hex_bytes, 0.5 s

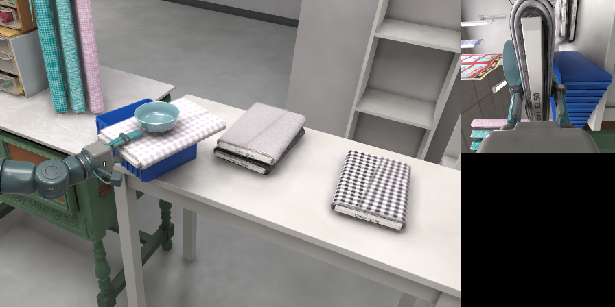R -205 612 916, 70 -2 71, 1 100 2, 34. Base. Camera 776, 3 57 82, 100 -6 0

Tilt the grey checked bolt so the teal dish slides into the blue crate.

800800800800800800FFF7FDDE37FA
